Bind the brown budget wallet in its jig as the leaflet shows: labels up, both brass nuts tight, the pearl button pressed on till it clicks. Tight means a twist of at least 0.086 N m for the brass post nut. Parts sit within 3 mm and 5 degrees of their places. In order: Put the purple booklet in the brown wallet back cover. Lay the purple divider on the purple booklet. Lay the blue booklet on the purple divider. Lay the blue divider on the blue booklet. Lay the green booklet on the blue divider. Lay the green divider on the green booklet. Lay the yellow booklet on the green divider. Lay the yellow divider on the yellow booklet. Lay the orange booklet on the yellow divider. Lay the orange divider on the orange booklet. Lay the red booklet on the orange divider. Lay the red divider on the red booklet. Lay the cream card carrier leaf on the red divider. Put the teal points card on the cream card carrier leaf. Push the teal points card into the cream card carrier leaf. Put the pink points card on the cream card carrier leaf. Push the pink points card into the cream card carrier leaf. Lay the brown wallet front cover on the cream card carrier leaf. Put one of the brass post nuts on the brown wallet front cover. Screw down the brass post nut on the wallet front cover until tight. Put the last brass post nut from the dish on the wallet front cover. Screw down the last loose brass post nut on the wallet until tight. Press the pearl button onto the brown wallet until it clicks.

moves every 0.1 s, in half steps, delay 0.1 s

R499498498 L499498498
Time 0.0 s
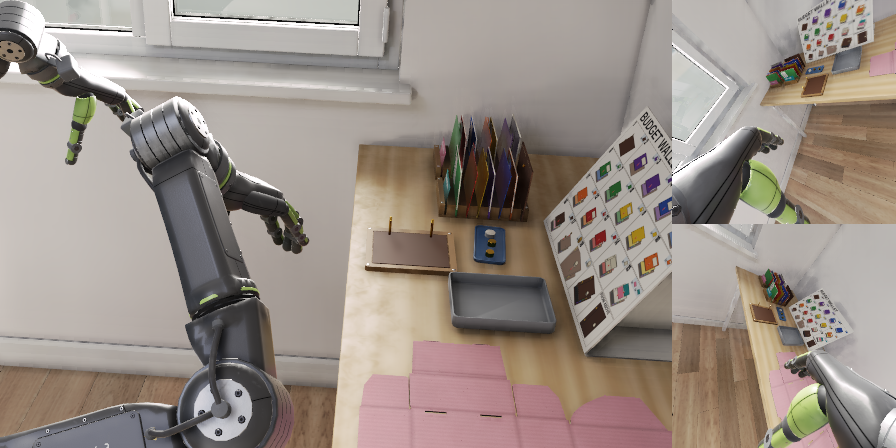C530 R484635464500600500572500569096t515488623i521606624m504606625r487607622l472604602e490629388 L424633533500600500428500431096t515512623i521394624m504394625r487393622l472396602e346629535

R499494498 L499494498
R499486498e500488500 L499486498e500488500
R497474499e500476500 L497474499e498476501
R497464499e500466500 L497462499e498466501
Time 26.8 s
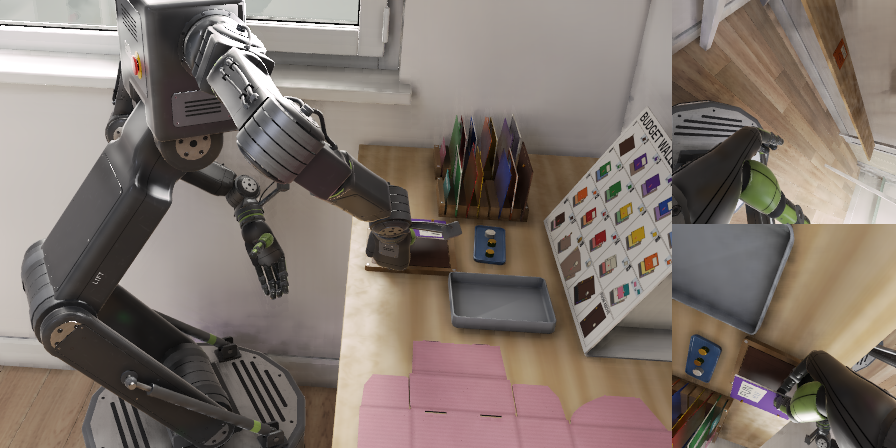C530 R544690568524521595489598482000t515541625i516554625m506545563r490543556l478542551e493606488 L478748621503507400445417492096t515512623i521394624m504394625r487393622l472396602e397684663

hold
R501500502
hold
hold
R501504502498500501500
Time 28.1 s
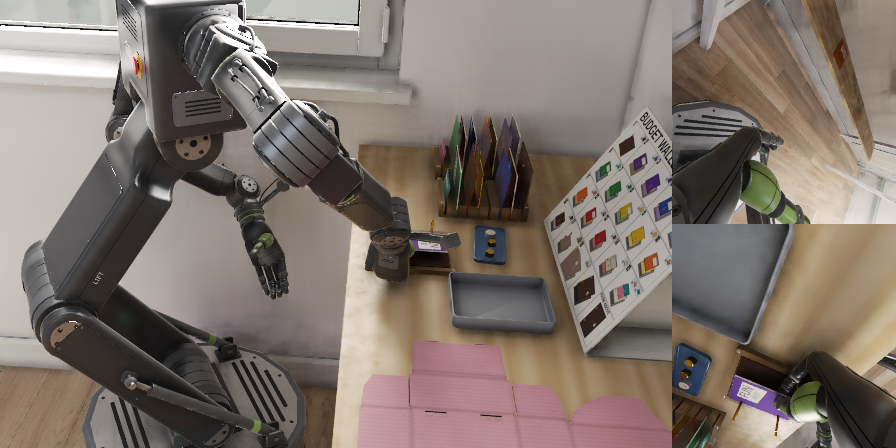C530 R544697568524524594488597478000t515541625i516554625m506545562r490543556l478542551e498608490 L478748621503507400445417492096t515512623i521394624m504394625r487393622l472396602e397684663

hold
R498498501494500500500t501507498i501494498
R498498501487500501500t501500500i500499500
R498496501478500500500t500498500i500502500
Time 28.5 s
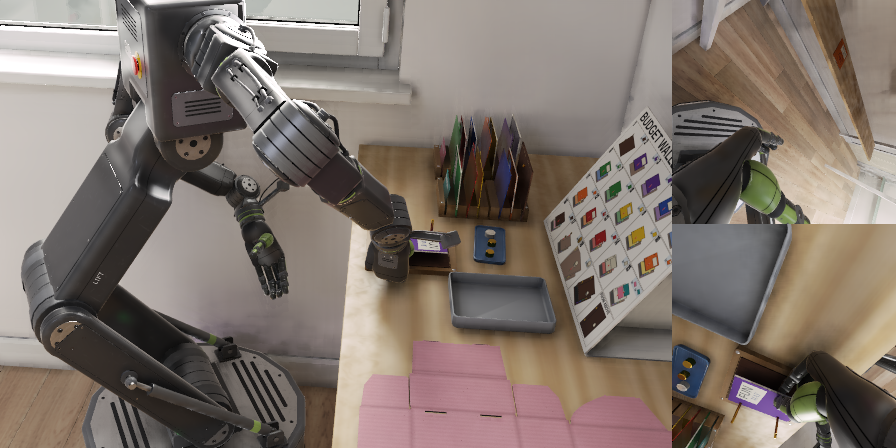C530 R544697568524528593488596475000t515541625i516554626m506545563r490543556l478542551e498608490 L478748621503507400445417492096t515512623i521394624m504394625r487393622l472396602e397684663

R499494498468500502500t500497500i500503500
R501494493464500502500
R502492488461500500500t500498500
R503482486461500500500
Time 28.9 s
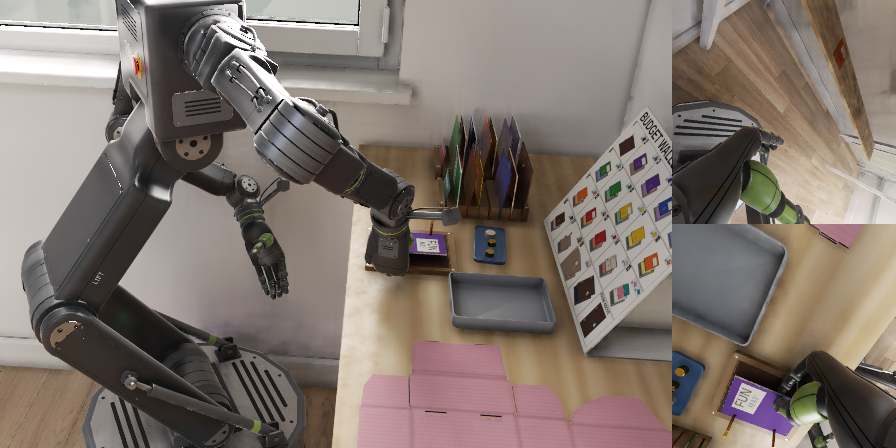C530 R544697566523551583487586450000t515538625i516557626m506545563r490543556l478542551e498608490 L478748621503507400445417492096t515512623i521394624m504394625r487393622l472396602e397684663

R504470488463498500500
R507450497470490495500t500499500m500499503r500499502l500499502
R512434513475480491500m500500504r500499504l500499503
R521426530480474489500m500497506r500497505l501498505
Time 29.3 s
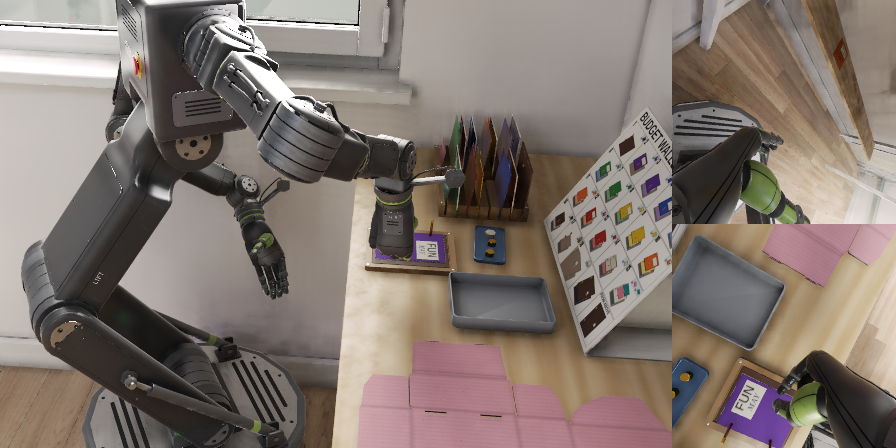C530 R545688564520569570494572431000t515536625i516558626m506544565r490542558l478541553e500608491 L478748621503507400445417492096t515512623i521394624m504394625r487393622l472396602e397684663

R528426549482468488500m500499507r500499506l501499503
R536432563484466487500m500500504l501498504
R542442572486466486500m500501504r500501503
R546452576486468486500r500500502l501499503e581510556
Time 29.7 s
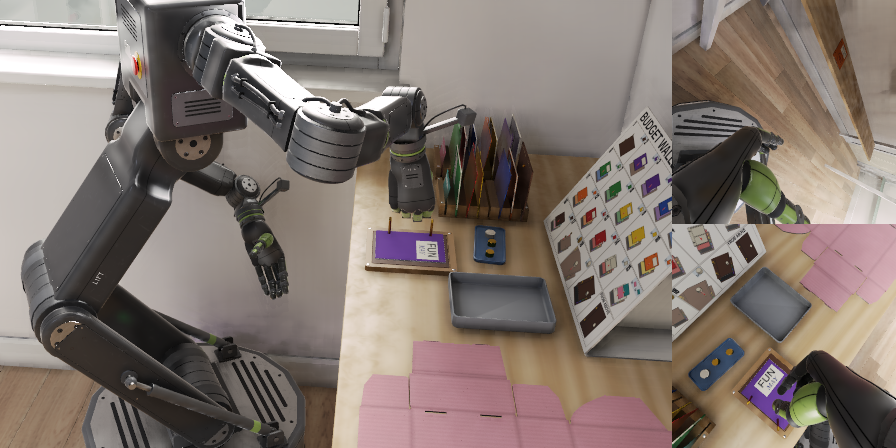C530 R551675574512575566516564425000t515536625i516558626m506543571r490540563l479539557e507610495 L478748621503507400445417492096t515512623i521394624m504394625r487393622l472396602e397684663

R549458579484468487500m500500502r500500502l500500502
R551464583484466487500m500500502
R549474584486468486500
R550478586486468486500
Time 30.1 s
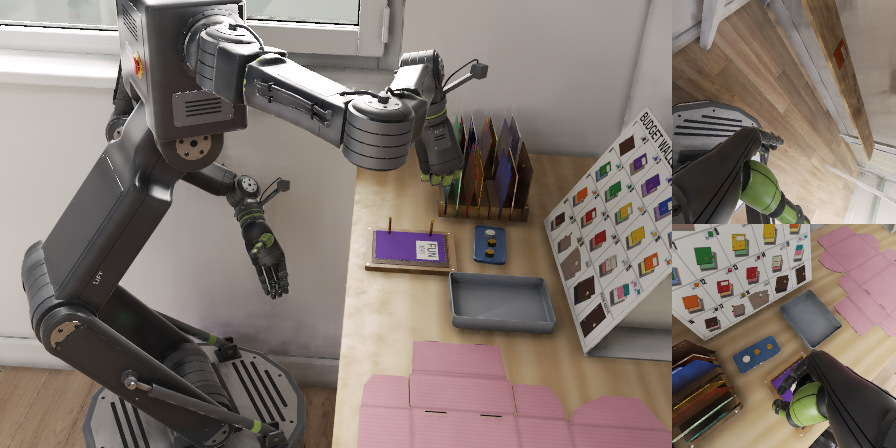C530 R563667593503582557543551425000t515536625i516558626m506543574r490541566l478539559e528612513 L478748622503507400446416492096t515512623i521394624m504394625r487393622l472396602e397684663

R550480586486468486500
R550484588485468484500
R550486588485466484500
R548490586486466486500
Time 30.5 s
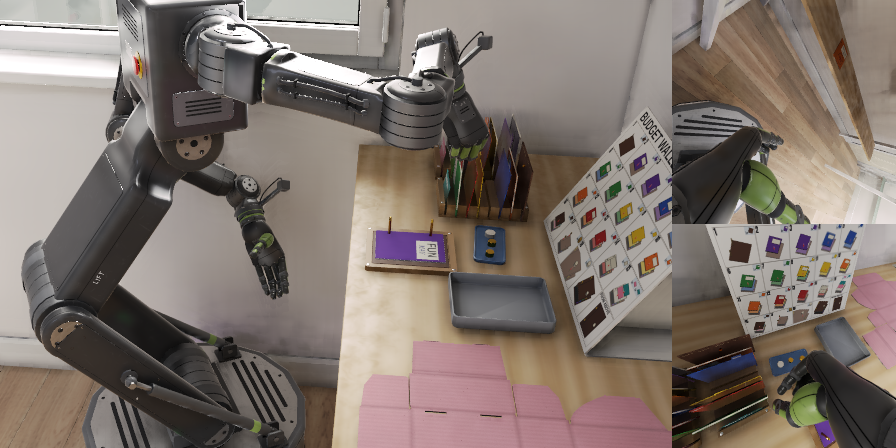C530 R573664609499587549563539433000t515536625i516558626m506543575r490541566l478539559e538612527 L478748622503507400446416492096t515512623i521394624m504394625r487393622l472396602e397684663

R548494586486468486500
R550498586485468484500
R550500586485468484500
R548504586485468484500
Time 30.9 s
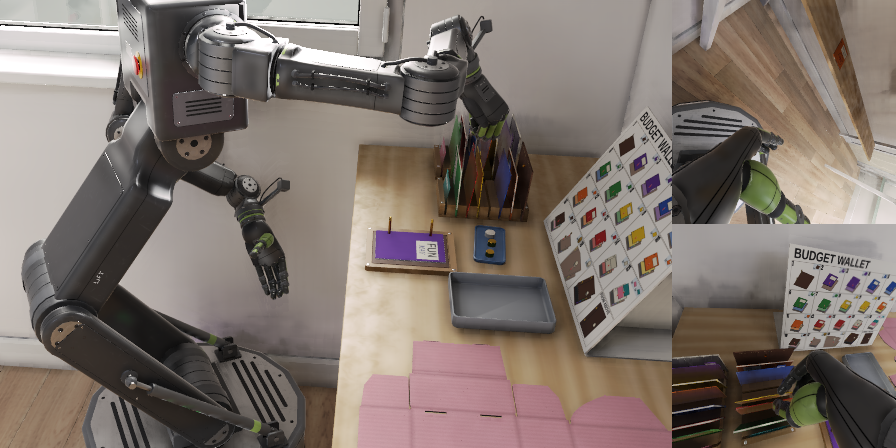C530 R586664629496593536583523449000t515536625i516558626m506543575r490541566l478539559e546611551 L478748622503507400446416492096t515512623i521394624m504394625r487393622l472396602e397684663

R548506586485468484500
R550510586485468484500
R549514584488468486500
R545520579488468486500
